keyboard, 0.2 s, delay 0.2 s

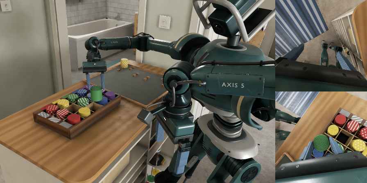R -169 503 989, 14 85 -50, -96 0 -27, 54. L 104 407 455, 0 100 0, -31 0 95, 110. Base. Camera 659, 3 46 89, 100 -6 0

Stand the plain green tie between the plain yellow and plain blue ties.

R> f1 s1 x6
